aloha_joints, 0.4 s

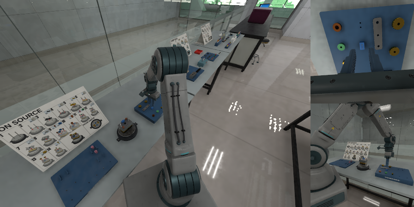R joints 12 32 4 102 -3 45 -127, 568 -78 94, 1 0 -100, 86 51 1, 26. Torso joints 534. Base. Camera -1 120 698, 65 -26 -71, -37 -93 0
[0.204, 0.567, 0.067, 1.779, -0.051, 0.791, -2.216, 0.24, 0.534, 0.000, 0.000, 0.000]

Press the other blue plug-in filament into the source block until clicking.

[0.203, 0.625, 0.063, 1.801, -0.058, 0.707, -2.195, 0.22, 0.534, 0.000, 0.000, 0.000]
